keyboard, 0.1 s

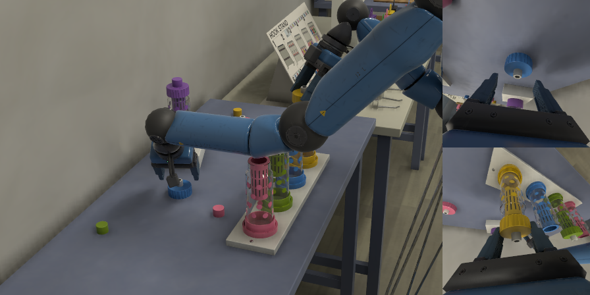R 177 586 1481, -55 82 -16, 27 0 -96, 57. L -133 739 1375, 7 82 56, -99 0 11, 75. Base. Camera 793, -2 44 90, 100 4 0

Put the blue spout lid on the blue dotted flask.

R> f5 x10 L> f9
